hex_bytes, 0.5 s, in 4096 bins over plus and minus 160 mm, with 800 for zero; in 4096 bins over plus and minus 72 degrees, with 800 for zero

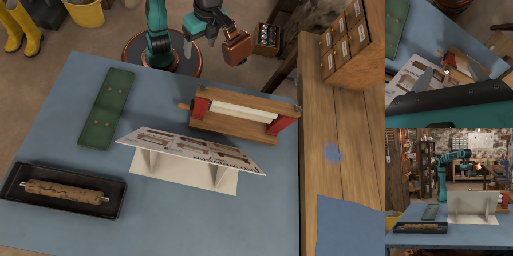R 72 490 461, 0 100 0, 82 0 57, 81. Camera 805, 9 93 36, 99 -10 0

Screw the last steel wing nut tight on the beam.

done
